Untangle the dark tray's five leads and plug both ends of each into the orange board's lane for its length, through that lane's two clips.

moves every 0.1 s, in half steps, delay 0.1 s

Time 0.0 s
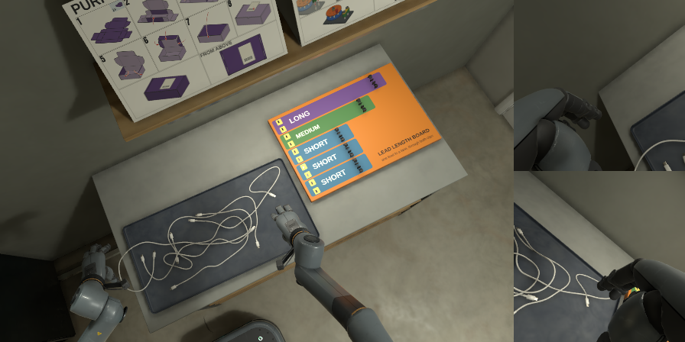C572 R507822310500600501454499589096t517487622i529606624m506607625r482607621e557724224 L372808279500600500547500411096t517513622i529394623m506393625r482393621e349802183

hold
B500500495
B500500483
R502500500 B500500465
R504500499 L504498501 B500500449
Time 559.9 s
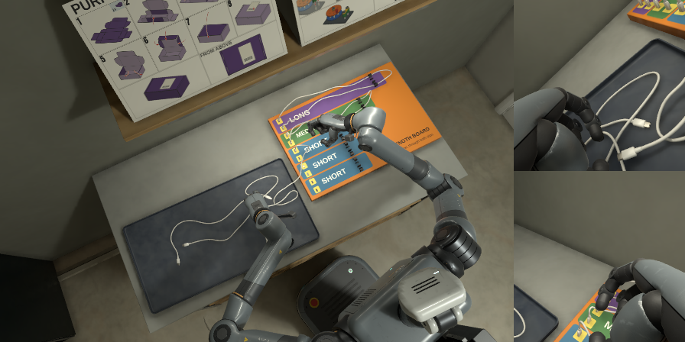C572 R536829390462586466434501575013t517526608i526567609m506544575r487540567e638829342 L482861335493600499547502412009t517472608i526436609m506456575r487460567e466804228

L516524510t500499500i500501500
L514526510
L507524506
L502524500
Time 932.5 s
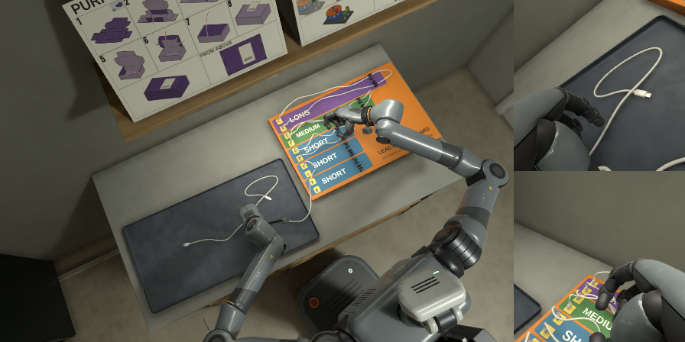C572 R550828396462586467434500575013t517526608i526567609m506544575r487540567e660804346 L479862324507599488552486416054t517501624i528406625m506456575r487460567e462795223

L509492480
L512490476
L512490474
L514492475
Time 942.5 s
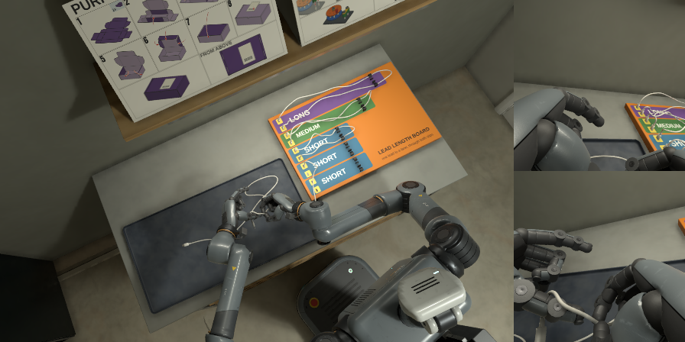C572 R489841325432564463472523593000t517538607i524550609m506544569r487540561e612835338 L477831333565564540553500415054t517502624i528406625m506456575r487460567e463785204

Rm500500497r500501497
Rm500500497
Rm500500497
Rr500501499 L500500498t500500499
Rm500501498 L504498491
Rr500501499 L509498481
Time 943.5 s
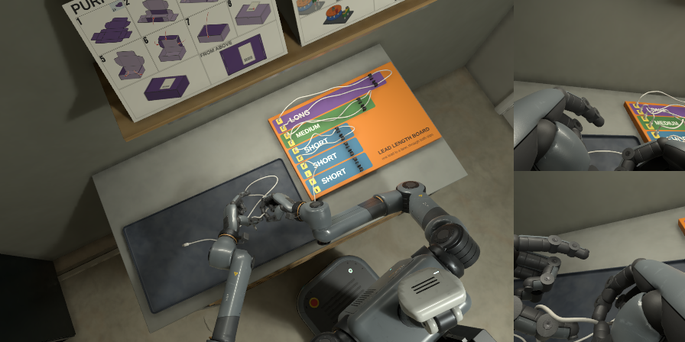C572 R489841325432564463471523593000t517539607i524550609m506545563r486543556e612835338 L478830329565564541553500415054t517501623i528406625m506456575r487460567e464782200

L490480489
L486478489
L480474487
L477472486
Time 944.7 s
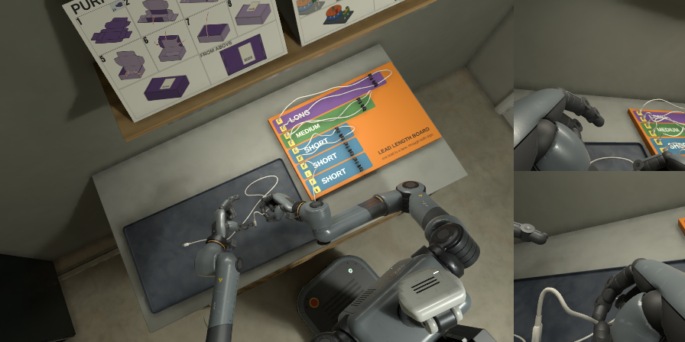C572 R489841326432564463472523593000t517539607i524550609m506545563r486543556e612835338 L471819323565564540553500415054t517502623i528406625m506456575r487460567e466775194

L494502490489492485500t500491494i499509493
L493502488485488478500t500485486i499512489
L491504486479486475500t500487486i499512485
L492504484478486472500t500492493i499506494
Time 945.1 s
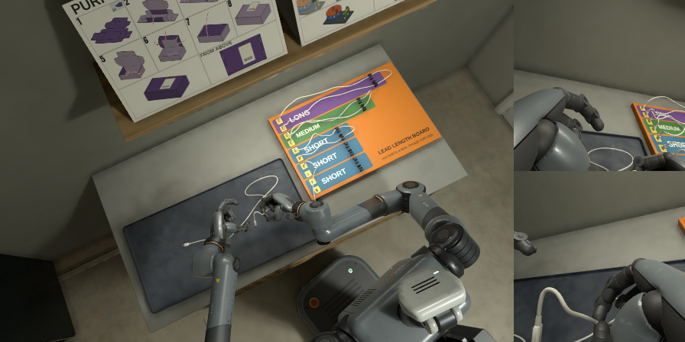C572 R489841325432564463472523593000t517539607i524550609m506545563r486543556e612835338 L470820321570559539558485420035t517489615i527418617m506456575r487460567e466775194

L493504484480486473500t500499501m500500499r500500499
L497506485480484473500t500500498i500500497m500500501r500500501
L500508484478484472500t500495497i499506496r500500501
L504510482478486472500t500491497i499509497m500500501r500500501
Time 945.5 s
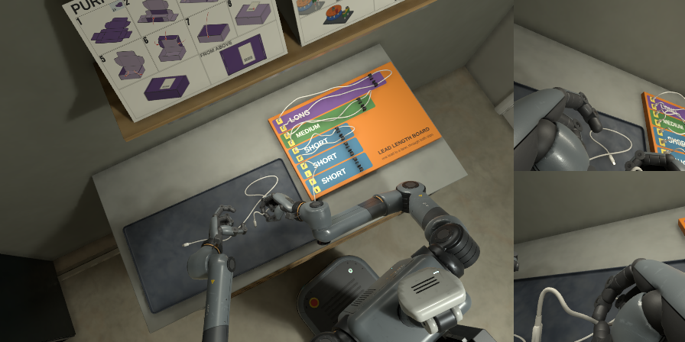C572 R489841326432564463472523593000t517539607i524550609m506545563r486543556e612835338 L469821317577550539560460431029t517485610i527423611m506456575r487460567e466773194

L506514483478486472500t500491498i499510499
L510516484478486472500t500492500i499505500
L514518483480486473500t501499499i500503499m500500498r500500498
L516518483479486475500t500505500i500502500m500500499r500500499
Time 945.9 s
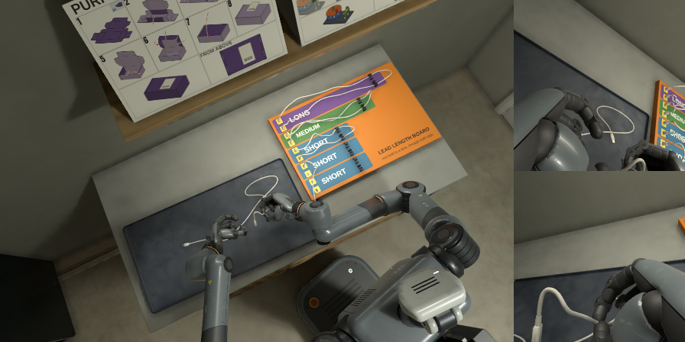C572 R489841326432564463472523593000t517539607i524550609m506545563r486543556e612835338 L471823314583539541556437446014t517474608i526432609m506456575r487460567e467772193

L516516483481486477500t500501500i499504500e502488499
L511512488484488480500t500498500m500500501r500500501
L508508492489492485500
Lt500495500
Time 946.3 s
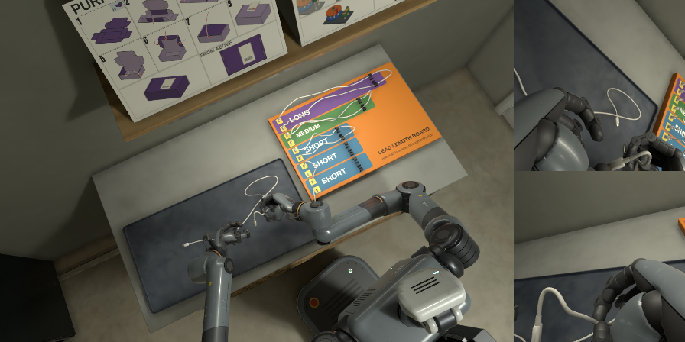C572 R489841326432564463472523593000t517539607i524550609m506545563r486543556e612835338 L474826311584530545549422461013t517475608i526436609m506456575r487460566e467771193

Lt500497499i500503499m500500499r500500499
L500500500500500500500t501493498i500507497m500500497r500500497
Lt500499500i500500501m500501500r500501500
L504500501i500497501m500500501r500500501
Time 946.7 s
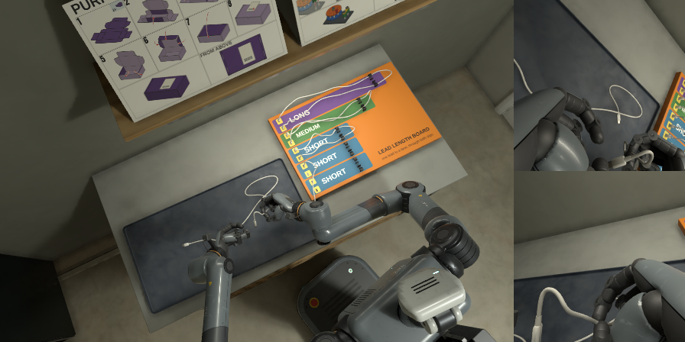C572 R489841325432564463472523593000t517539607i524550609m506545563r486543556e612835338 L474827310584529545548421462005t518470606i525440607m506456573r487460565e467771193

L515506508500500502500
L526510512
L530510513501498502500
L525508514
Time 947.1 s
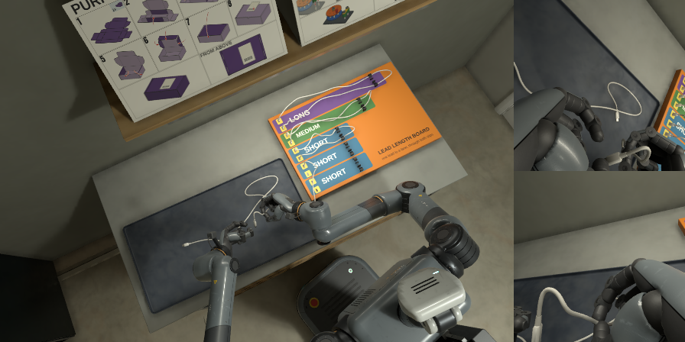C572 R489841325432564463472523593000t517539607i524550609m506545563r486543556e612835338 L478828312584530545549421462008t517471608i525436609m506456575r487460567e467772194

L522508511
L519508509
L511504505
hold
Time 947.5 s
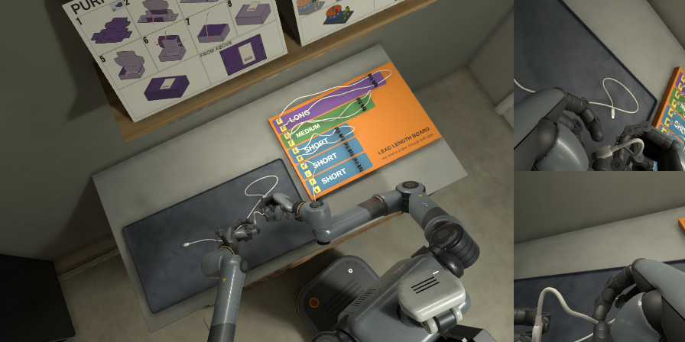C572 R489841326432564463472523593000t517539607i524550609m506545563r486543556e612835338 L482830314584531546549422462009t517471608i526436609m506456575r487460567e466773195

hold
Lt500497500i500503500
Lt500495500i500505500
hold
Li500505500
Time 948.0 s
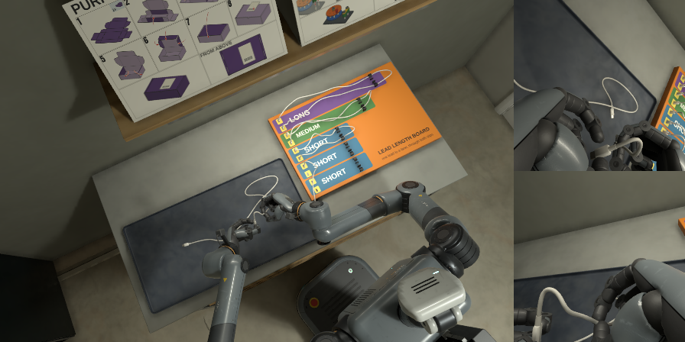C572 R489841325432564463472523593000t517539607i524550609m506545563r486543556e612835338 L482830314583530546549422462007t517470608i525437609m506456575r487460567e466773195

Lt500498500i500505500
Li500505500
Lt500501499i500501499
Lt501496497i500504497m500500498r500500498
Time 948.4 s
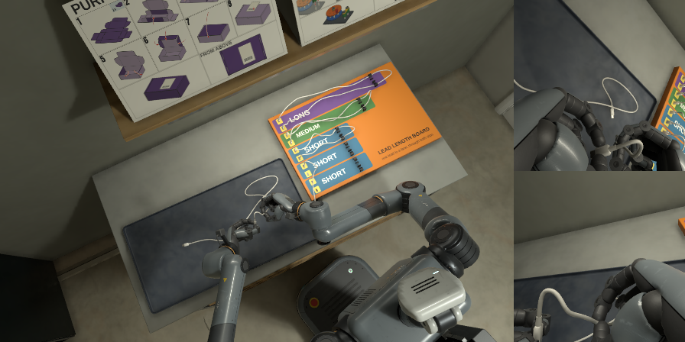C572 R489841326432564463472523593000t517539607i524550609m506545563r486543556e612835338 L482830314583530546549422462000t517467608i525444609m506456575r487460567e466773195

Lt501491495i499508494m500500497r500500497
Lt501489495i499509495
Lt502489496i499509496m500500497r500500497
Lm500500497r500500497
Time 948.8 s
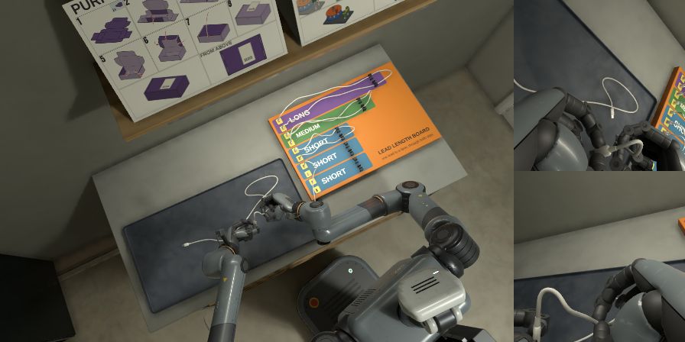C572 R489841326432564463472523593000t517539607i524550609m506545563r486543556e612835338 L482830314583530546549422462000t516465606i525446607m506456572r487460564e466773195

Lm500500497
Li499508495m500500497r500500497
Lt503489494m500500497
Lt502492496i499506497m500500498
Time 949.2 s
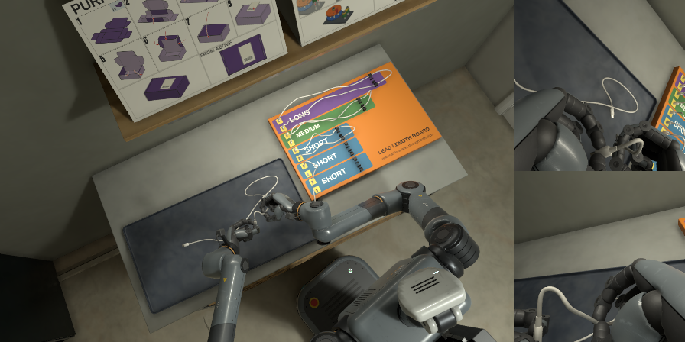C572 R489841326432564463472523593000t517539607i524550609m506545563r486543556e612835338 L482830314583530546549422462000t516465608i525446608m506456569r487460561e466773195

Lt501497499i500502499m500500501r500500501
Lt500501500i500499500m500500502
Lt500502500
Lt500503500i500498500r500500501
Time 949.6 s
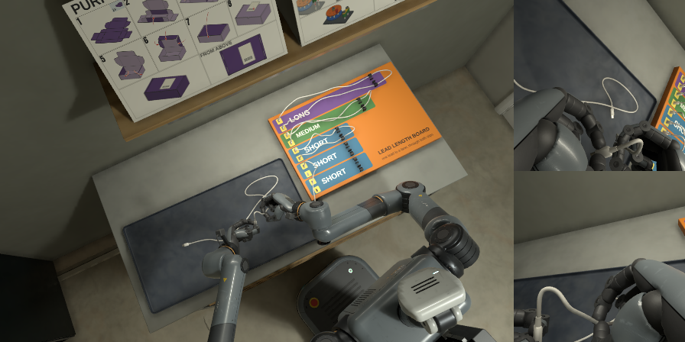C572 R489841326432564463472523593000t517539607i524550609m506545563r486543556e612835338 L482830314583530546549422462000t516465608i525446608m506456568r487460561e466773195

Lt500503500i500497500
Lt500505500i500493500m500500501r500500501
Lt501503500m500500503r500500503
Li500495501m500500504r500500504
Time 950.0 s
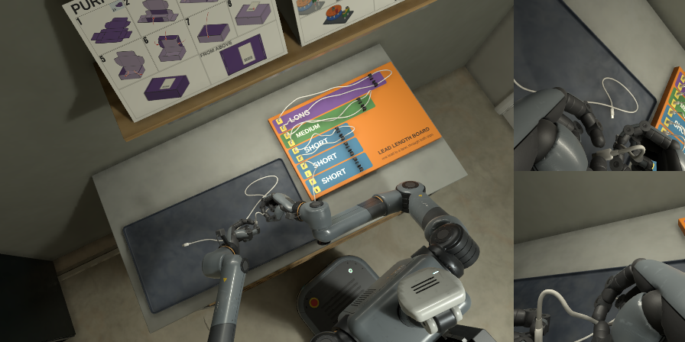C572 R489841326432564463472523593000t517539607i524550609m506545563r486543556e612835338 L482830314583530546549422462002t516468608i525443608m506456569r487460561e466773195

Lt501500500m500500504r500500504
Lm500500503
hold
Lm500500501r500500501
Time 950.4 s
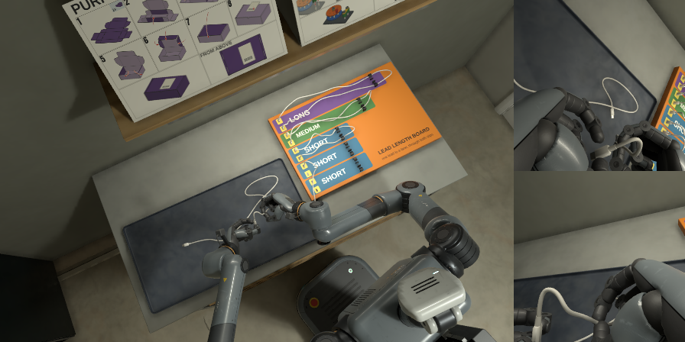C572 R489841326432564463472523593000t517539607i524550609m506545563r486543556e612835338 L482830314583530546549422462007t517470608i525438609m506456573r487460566e466773195

hold
hold
hold
L500500500499496506500
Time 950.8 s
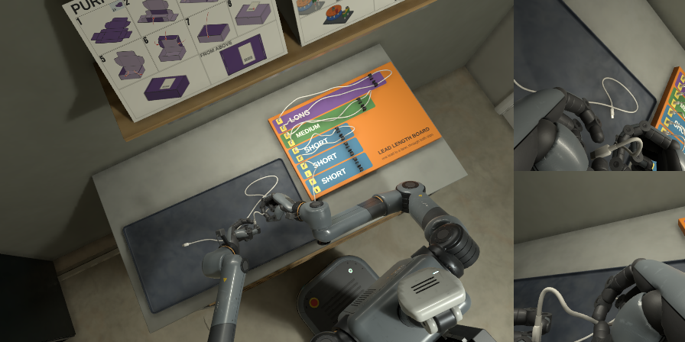C572 R489841326432564463472523593000t517539607i524550609m506545563r486543556e612835338 L482830314583530546549422462007t517470607i525437609m506456575r487460567e466773195

L502500500499490512500
L504500499499488514500
L504500499498486516500
L502500500499488514500
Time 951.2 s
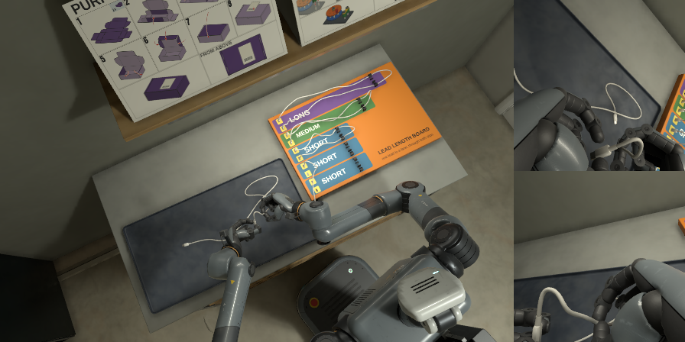C572 R489841326432564463472523593000t517539607i524550609m506545563r486543556e612835338 L482830314578537550557425466007t517470608i525437609m506456575r487460567e467771194

L502500500500492510500
L502500500501496504500
hold
hold
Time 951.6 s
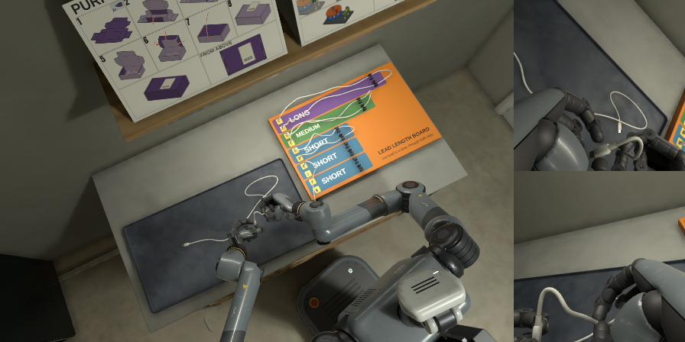C572 R489841326432564463472523593000t517539607i524550609m506545563r486543556e612835338 L482831315572543555565430470007t517470608i525437609m506456575r487460567e467770192

Lt500498500i500503500
Lt500495500i499505500
hold
Li499505500
Lt500498500i499505500
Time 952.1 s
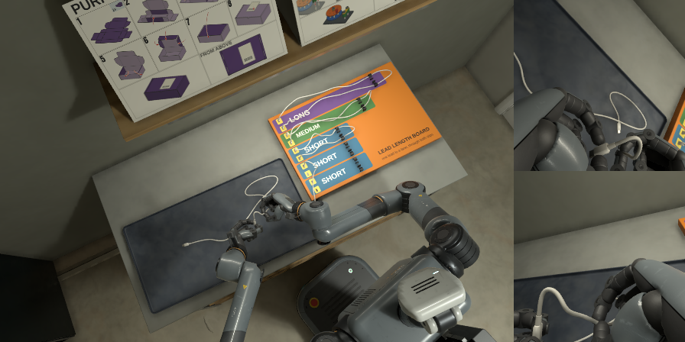C572 R489841326432564463472523593000t517539607i524550609m506545563r486543556e612835338 L482831315572543555565430470003t517468608i525441609m506456575r487460567e467770192

Lt501500499i500502498
Lt501495497i499505496m500500498r500500497
Lt502490495i499508494m500500497
Lr500500497
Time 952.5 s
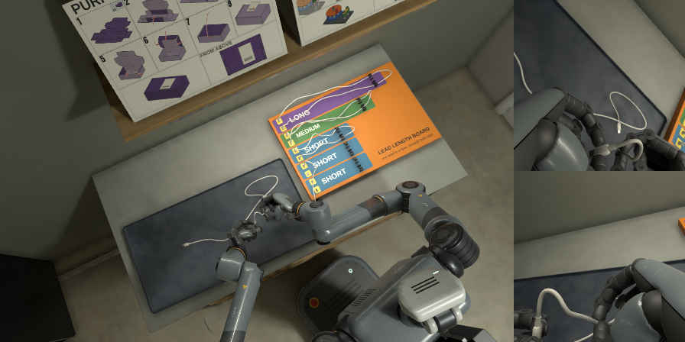C572 R489841326432564463472523593000t517539607i524550609m506545563r486543556e612835338 L482831315572542555565430470000t517467607i525444608m506456574r487460566e467770192

Lt502489495i499510495m500500497r500500497
Lt502490496m500500497r500500497
Lm500500497r500500497
Lm500500497r500500497
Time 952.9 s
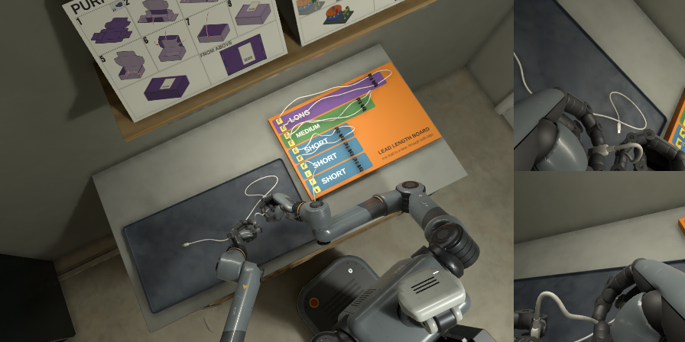C572 R489841326432564463472523593000t517539607i524550609m506545563r486543556e612835338 L482831315572542555565430470000t516465606i525445608m506456570r487460562e467770192

R500498500 L500500500500500502500
R500490500502498499500e496488507 L498498500500504508500m500500497r500499497
R500480500505496497500e493484513 L494494499499508512500
R501480502507496497500e491486512 L490494498498510516500t504490495m500500497
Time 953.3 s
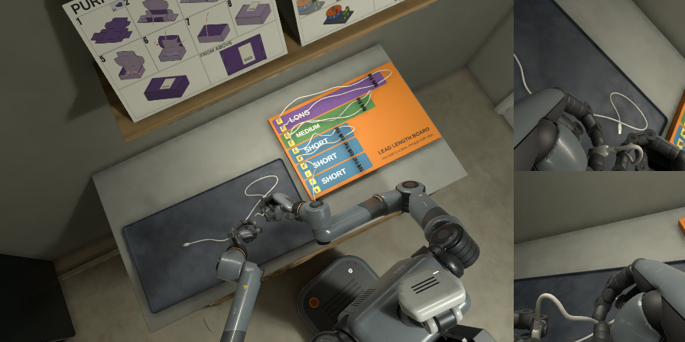C572 R489840326432564463471523593000t517539607i524550609m506545563r486543556e611834339 L482831315571544554566432469000t516465607i525445608m506456567r487459559e467770192

R501484504505498495500 L488496497499512520500r500499499
R503486507506496493500 L484498498499514522500
R503486507506496493500 L484498500499514522500m500499499r500499499
R502486509506496493500 L484502500499512522500
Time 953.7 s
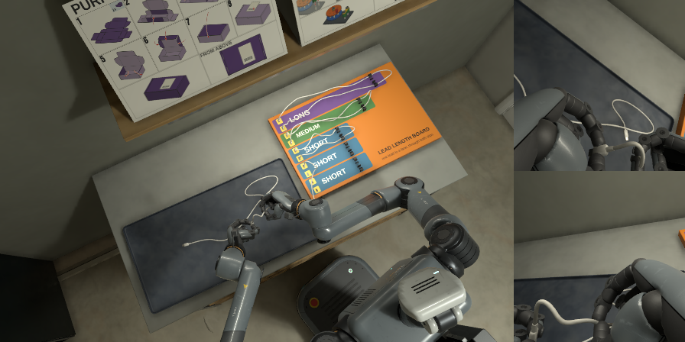C572 R489836326436568465469519593000t517539607i524550609m506545563r486543556e610831342 L479830314569555548572441464000t516465607i525445608m506456564r487458557e467769193

R502484509508496494500 L483504502499514522500
R502486509508496494500 L483508502498514524500
R502486509506496493500 L485510505498514524500
R502486511506496493500 L486512507498514524500
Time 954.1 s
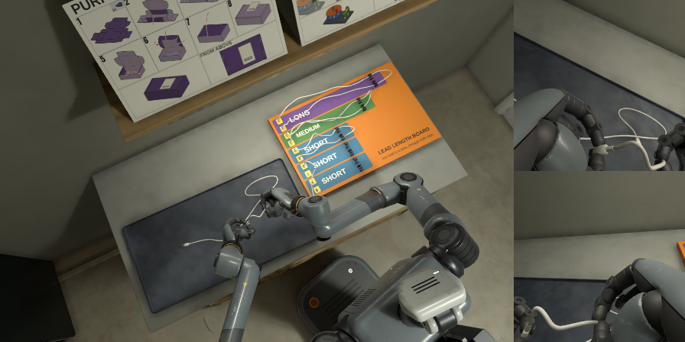C572 R490833328440573466467516593000t517539607i524549609m506545563r486543556e608828344 L475831314562567540577454456000t516465607i525445608m506455564r486458556e466770194

R502484509508496494500 L488514507498514524500
R502486509508496494500 L488514507499514522500
R503486507506496493500 L491514510499512522500
R503486507506496493500 L493514513499512520500
